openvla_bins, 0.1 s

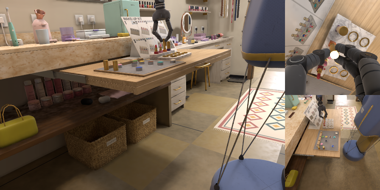R 135 -358 1265, 15 94 30, 97 -7 -24, 9, tips 0 -16 176, 15 15 178, -15 15 177. Base. Camera 987, -7 -95 -31

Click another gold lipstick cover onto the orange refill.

128 132 129 128 128 128 1 128 129 127 128 128 128 128 128 128 128 128 128
